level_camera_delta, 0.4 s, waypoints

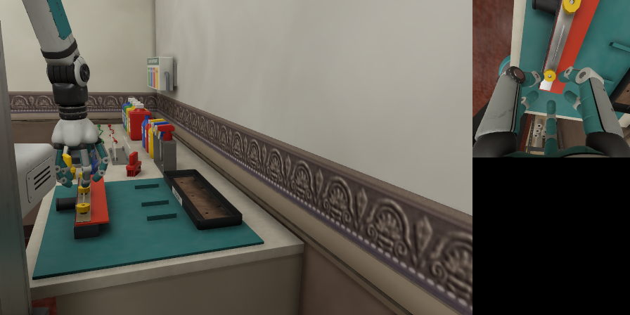R -370 267 861, 1 100 9, 96 2 -29, 49, tips 0 -33 147, 31 -10 147, 19 26 146, -19 26 147, -31 -10 147. Camera 411, 1 23 97, 100 -3 0

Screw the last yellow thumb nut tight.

R500462500509457493510t500493500i506498500m503505500r496505500l493498500
